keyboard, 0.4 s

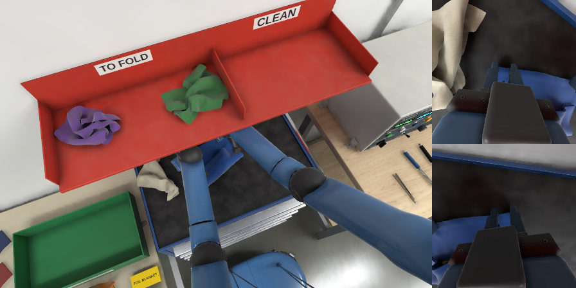R -17 971 528, -29 89 35, 76 0 65, 26. L -159 971 406, -27 91 31, 76 0 65, 26. Base. Camera 991, -2 90 44, 100 2 0

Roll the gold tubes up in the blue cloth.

R> a2 f1 s1 x3 L> d1 f1 w1 x3
